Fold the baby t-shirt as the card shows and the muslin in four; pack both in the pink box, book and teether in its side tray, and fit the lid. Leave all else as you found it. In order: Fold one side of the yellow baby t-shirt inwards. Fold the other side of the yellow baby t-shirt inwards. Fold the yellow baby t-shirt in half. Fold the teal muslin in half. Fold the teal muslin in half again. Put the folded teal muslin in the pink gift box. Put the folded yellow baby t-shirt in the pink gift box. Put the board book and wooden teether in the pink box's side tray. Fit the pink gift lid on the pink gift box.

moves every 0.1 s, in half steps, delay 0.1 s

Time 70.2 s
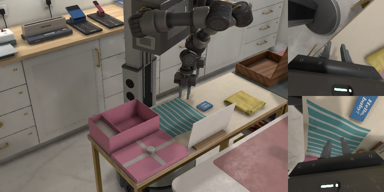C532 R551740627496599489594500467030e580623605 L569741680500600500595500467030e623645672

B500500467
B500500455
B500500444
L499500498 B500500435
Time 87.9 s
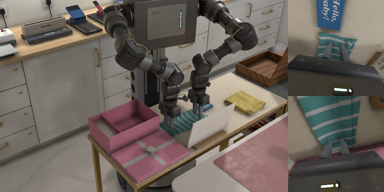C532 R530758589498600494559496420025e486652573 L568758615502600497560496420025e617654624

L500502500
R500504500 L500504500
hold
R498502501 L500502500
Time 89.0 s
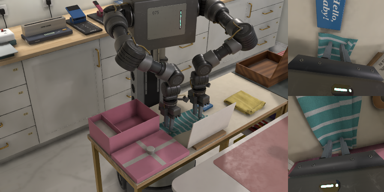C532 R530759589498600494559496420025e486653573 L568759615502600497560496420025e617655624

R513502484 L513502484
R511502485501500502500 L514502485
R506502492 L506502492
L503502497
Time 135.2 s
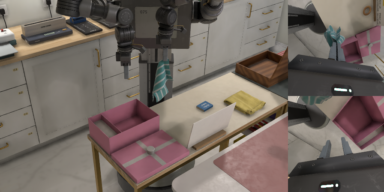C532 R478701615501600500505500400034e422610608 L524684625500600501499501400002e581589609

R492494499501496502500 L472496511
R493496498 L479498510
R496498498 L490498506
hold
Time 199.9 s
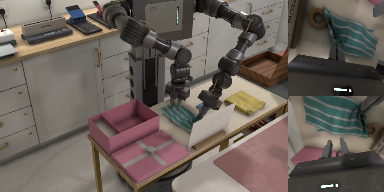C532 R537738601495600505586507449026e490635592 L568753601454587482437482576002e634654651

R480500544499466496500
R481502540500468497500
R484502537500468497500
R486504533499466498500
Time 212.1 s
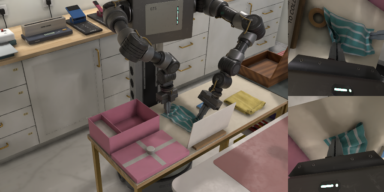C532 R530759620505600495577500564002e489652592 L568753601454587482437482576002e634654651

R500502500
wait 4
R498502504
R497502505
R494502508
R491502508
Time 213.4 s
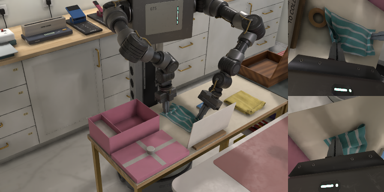C532 R528759622505600494577500563002e489653592 L568753601454587482437482576002e634654651

R486504512
R486504512
R485504513
R486504515
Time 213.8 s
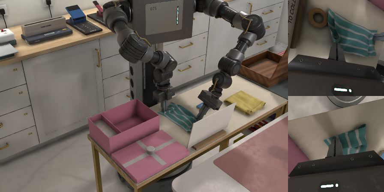C532 R526759624505600494577500564002e489654592 L568753601454587482437482576002e634654651

R488504513
R488504513
R486504512
R486504512
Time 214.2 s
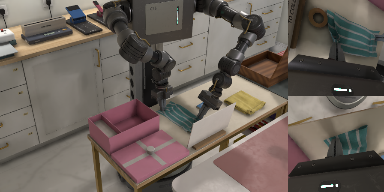C532 R524759627505600494577500564002e489654592 L568753601454587482437482576002e634654651

R486504512
R486504515
R488504513
R488504510
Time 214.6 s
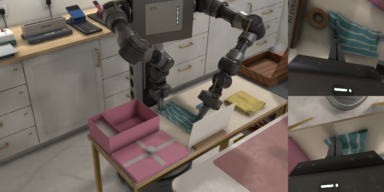C532 R521759629505600494577500564002e489655592 L568753601454587482437482576002e634654651

R489504509
R491502508
R492504507
hold
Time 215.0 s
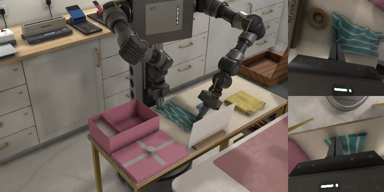C532 R520759631505600494577500564002e489655592 L568753601454587482437482576002e634654651

R495504504
hold
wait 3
R498502501 L502504499
L505508496
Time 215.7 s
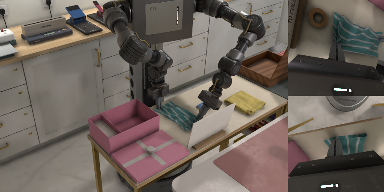C532 R520759631505600494577500564002e489656592 L568753601454587482437482576002e634654651

R498500501 L506512495
R498498501 L508512493499500498500
L507512496
R500498500 L506508498
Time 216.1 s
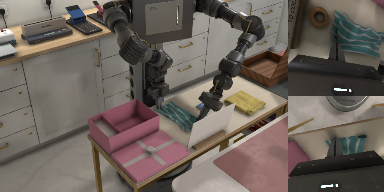C532 R519759631505600494577500564002e489656592 L569755600454587482437482576002e633655651

L503506497
hold
hold
hold
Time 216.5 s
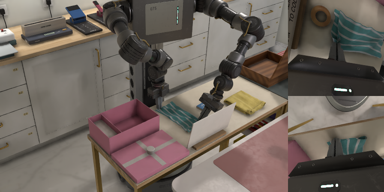C532 R519758631505600495577500564002e489655592 L570756599454587482437483576002e633656651

R500500500498500501524 L500500500500500500522
hold
hold
hold
L500500500
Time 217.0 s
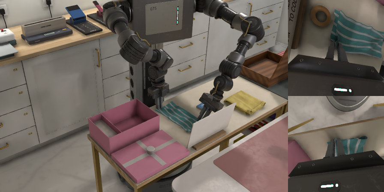C532 R519759631504600494577501564016e490655592 L570756600454587482437483576019e633656651

hold
hold
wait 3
R498492501 L508488503
R498484501 L518478506
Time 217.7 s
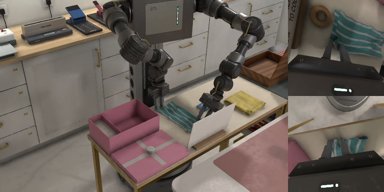C532 R519759631504600494577501564026e490655592 L570756599454587482437483576024e633656651

R500476500502500499500 L526468509
R499474498 L526466512501500502500
R499472498 L525466510503496500500
R497472497 L520472512506490498500
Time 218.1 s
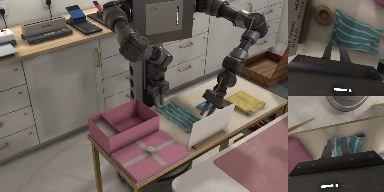C532 R519754631505600495577500564026e489652591 L575751601454587482437483576024e638652653

R497474497501504502500 L519474513509484495500
R497478497503510500500 L516476515512480495500
R497478497503514500500 L514474517513478494500
R498478494504516502500 L514474520515474493500
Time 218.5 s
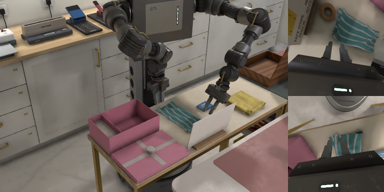C532 R519749631504600495579500561026e488647591 L578745604458589482430480568024e641647655

R496480493503518503500 L511476519516472491500
R498480489503518503500 L511476519516470491500
R498482489504520502500 L507480520518468490500
R498482486505520503500 L505482522521466490500
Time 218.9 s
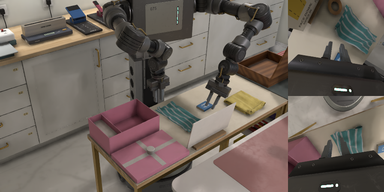C532 R518745629502600497586500551026e486643590 L581740607466593485417478551024e641641656

R498486486505522503500 L503486519521466490500e481476487
R498490486504522502500 L502488517519464492500e481480487
R499494490503522500500 L500492516515462495500e493490495
R499494490501522502500 L499494514510460499500e505498503
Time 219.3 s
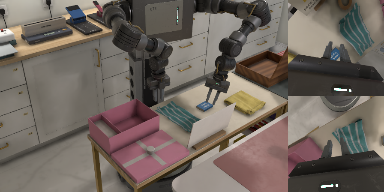C532 R518742627500600500593499538026e482640590 L582737611475596490406479527024e638637654

R501494492501522502500 L502496514508458503500e508502506
R502494490500522500500 L500494513508458503500e508502506
R501496489502524499500 L498496513508458503500
R501496489502524499500 L496496514507460502500
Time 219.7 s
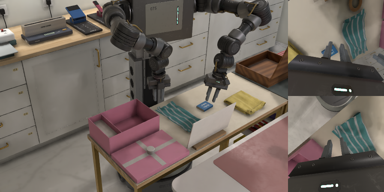C532 R518741625500600501597500523026e480639589 L582736614477597490403477497024e639637655

R501496489502522499500e492490499 L496496514507460502500
R502496490500522500500 L498496513507458502500
R501496492500522500500 L498498513508458503500
R502496490500522500500 L498496513508458503500
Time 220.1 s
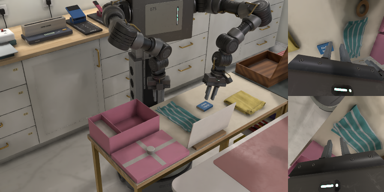C532 R518740622501600502600499507026e478637589 L581735617479597488408476468024e641638656

R501498489502522499500 L495498512508460503500
R501498489502524499500 L493498511507460502500
R502498490502524499500 L493498511508458501500
R505498490500522500500 L492498512507458502500e493496495
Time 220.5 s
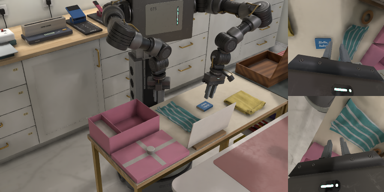C532 R519740620502600502600498491026e476637589 L581735619481597487422477442024e641640656

R505500490500522500500 L493500514508458503500
R505500490500522500500 L493500511508458503500
R507500489502522499500 L492498509508458506500
R508500488502522499500 L489500509507460508500
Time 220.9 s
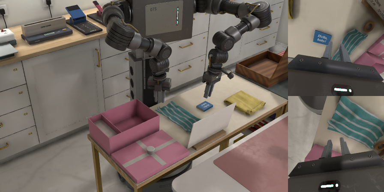C532 R519740618503600502597498475026e475638588 L579734621483598487443480420024e640640655

R509500489503524500500 L489502509507460508500
R509500492501522502500 L487502506506460510500
R511500491501522502500 L484504506506460510500
R512500490500522500500 L484506506506460510500
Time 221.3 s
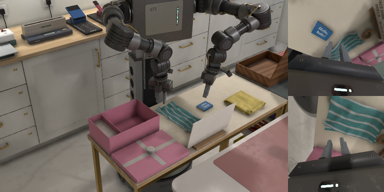C532 R521740616503600503592499460026e474638588 L577735623481597487469481407024e641642656

R514500488502524499500 L480506504506460510500
R514502488502524499500 L479504503506458510500
R514502488500522500500 L479506503506460510500e495510494
R515502490500522500500e513498502 L477508501506460510500
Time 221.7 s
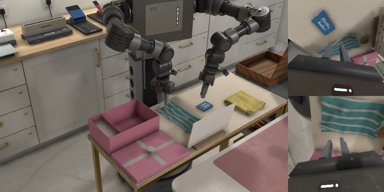C532 R524740614504600503584499446026e474639588 L573736624478596485498484401024e641646656

R516502489501520502500 L477508501505462509500
R516502489503520500500 L476506502505464509500
R515504490502518499500 L477508504505468509500
R513502491500516500500 L476506502505470509500
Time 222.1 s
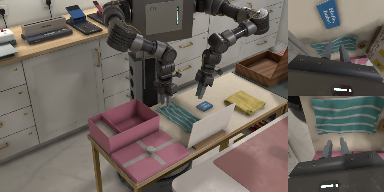C532 R527740611504600504575500434026e476639589 L569737624476595483525489404024e640648655

R515502493500514500500 L476508502504474507500
R516504494500514500500 L474510501503476510500
R516506494500514500500 L473512499503478510500
R516508494500512500500 L472512498502480509500
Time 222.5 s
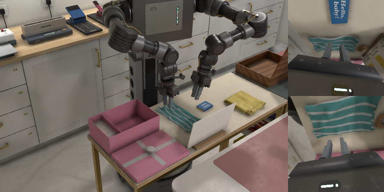C532 R530741610504600504567500426026e478640589 L564739625473594481544494410024e638652654

R516508494500510500500 L473512499501482507500
R515508495500508500500 L476510500501484507500
R513506497500508500500 L479508500502488506500
R511504498500506500500 L484506500501490504500
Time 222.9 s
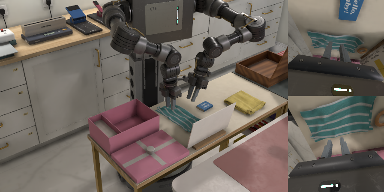C532 R533743608504600504562500421026e480642589 L558741624471593478556498417024e636657652

R507502499500504500500 L492504499
hold
hold
hold
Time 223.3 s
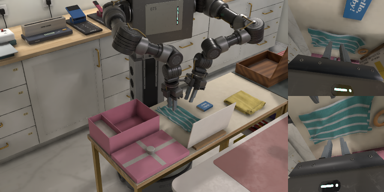C532 R535743608504600503559500419026e482643589 L556742624470593478559500420024e634658652

R503506500500500500516 L500506497500500500518
R504512499 L498512494
R509520498498500501500 L497518490
R511524498 L495522485
R511528498497500503500 L495526485
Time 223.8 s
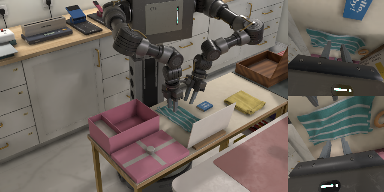C532 R536745608504600503559500419040e483645590 L556744623470593478559500420038e634660652

R508528501 L495530488
R506528500 L493530492
R504528502498500501500 L493528492
R503530500 L492528494
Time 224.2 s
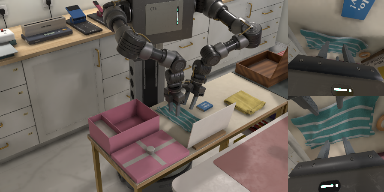C532 R538751608503600502559500419042e486649591 L555750621470593478559500419042e632665651

R501530502 L493528495e490516498
R501524502 L496524498
R501518502 L497518500
hold
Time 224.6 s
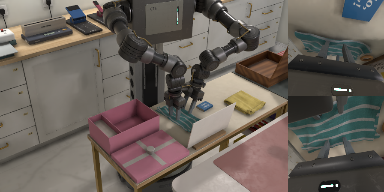C532 R538757608502600502559500419042e488654591 L554756619470593478559500420042e630668651

L499502498
hold
hold
hold
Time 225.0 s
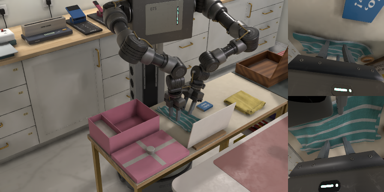C532 R538758608502600502559500419042e488654592 L553757619470593478559500419042e630669651

R500502500 L500500500
R500504500 L500504500
R500506503 L500506500
R500506503 L499506498
R500506500 L497504500
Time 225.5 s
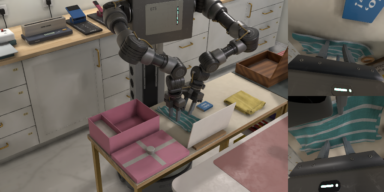C532 R538759608502600501559500419042e488655592 L553758619470593478559500420042e630670651

R500506500 L497504500
R500508500 L499506498
R500506500 L500506497
L499508498
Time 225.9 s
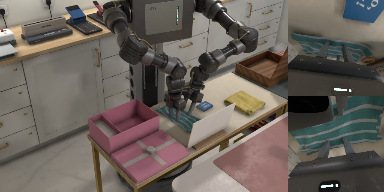C532 R538759608502600501559500419042e489655592 L553758619470593477559500420042e629670651

hold
hold
R500506500500500500497 L499508498500500500497
hold
L502506499
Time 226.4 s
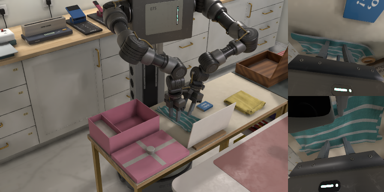C532 R538759608502600501559500419041e489655592 L553758619470593477559500419040e629670651

R500506500502500499497 L502506499500500500497
hold
R500506500502500499497 L500506500500500500497
hold
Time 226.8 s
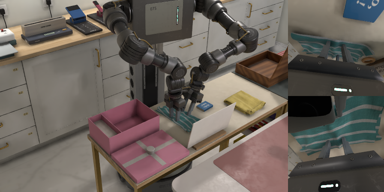C532 R538759608502600501559500419034e489655592 L553758619469592477559500419034e629671651

R499506498500500500497 L502508499502500499497
hold
R499506498501500502497 L502506499500500500497
hold
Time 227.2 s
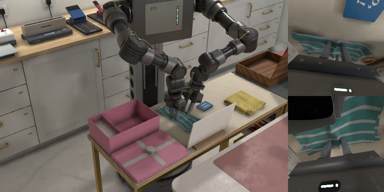C532 R538759608502600501559500419029e489655592 L553758619470593478559500419029e629670651

R500506500500500500497 L502508499500500500497
hold
R498506501502500499497 L501508502502500499497
hold
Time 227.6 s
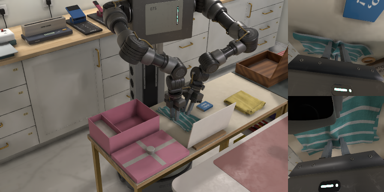C532 R538759608502600501559500419023e489655592 L553758619469592477559500419024e629671651

R499508498500500500497 L503506500502500499497
L502508499
R500506500501500502497 L500508500500500500497
hold
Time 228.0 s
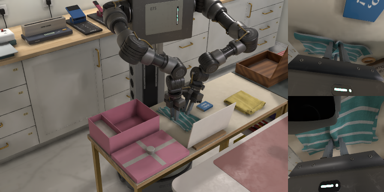C532 R538759608502600501559499420018e489655592 L553758619470593478559500419018e629671651

R499506498502500499497 L501506502500500500497
hold
R498508501500500500497 L502508499502500499497
hold
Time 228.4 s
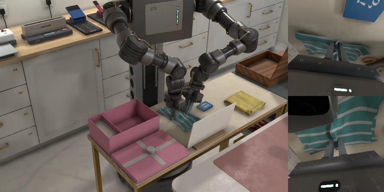C532 R538759608503600501559500419013e488655592 L553758619469592477559500419013e629671652

R500506500501500502497 L503508500502500499497
hold
L501508502500500500497
hold
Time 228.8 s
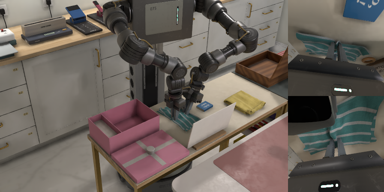C532 R538759608502600501559500419011e489655592 L553758619470593478559500419008e629671651

L503508500500500500497
hold
R499508498
L502508499502498499500
hold
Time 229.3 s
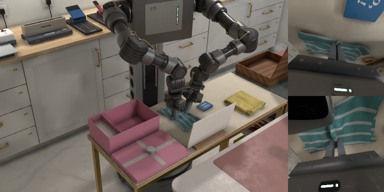C532 R538759608502600501559500419011e489656592 L553758619469592477559500419003e629671652

R499506498
hold
hold
hold
hold
R500508500
hold
hold
R499506498
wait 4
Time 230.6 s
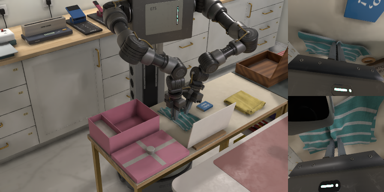C532 R538759608502600501559500419011e489656592 L552758619470593477560500420003e629671651

R499508498
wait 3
R499506498
hold
hold
R499506498500500500497 L503506500
hold
R499504498
hold
hold
L503504500
hold
hold
R498502501
hold
hold
R499504498
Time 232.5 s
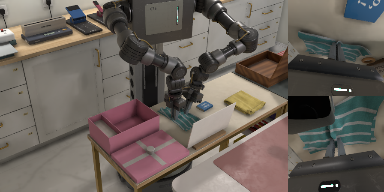C532 R538759608502600501559500420011e489655592 L553758619470593477560500420003e629671651

hold
hold
R500504500500500500495 L502506499
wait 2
R499502498500500500495
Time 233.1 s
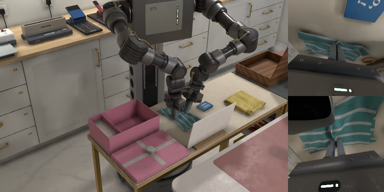C532 R538759608502600501559500419009e489656592 L553758619470593477560500420003e629671651

R499504498502500499495
hold
R498504501501500502500
hold
R500502500
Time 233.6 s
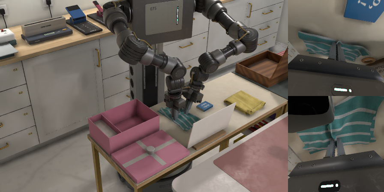C532 R538759608503600501559500419009e488656592 L553758619470593477560500420003e629671651

hold
R499504498
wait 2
R500500500 L503502500
R499496498 L503498500
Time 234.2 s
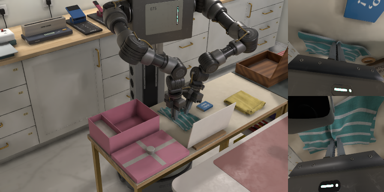C532 R538759608502600501559500420009e488656592 L553758619470593477560500420003e629671651

R500488500 L502490499
R500482500 L502482499
R498478501 L500480500
R500480500 L501480502
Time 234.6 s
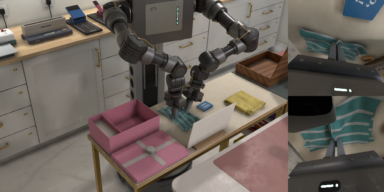C532 R538757608502600502559500419009e488654591 L553756619470593477560500420003e629670651

R500480500 L498480501
R500480500 L500480500
R500480500 L500480500
R500480500 L500480500
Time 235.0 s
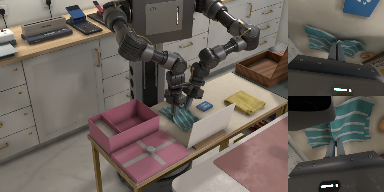C532 R538752608502600502559500420009e487651591 L553752619470593477560500420003e630667651

R500484500 L500484500
R500488500 L500488500
hold
hold
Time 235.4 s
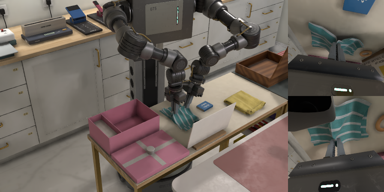C532 R538749608502600502559500419009e487649591 L553749619470593477560500420003e630664650

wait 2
R498504501 L498504501
R497508500 L498508501
R499512498 L500514500
R499516498 L500516500
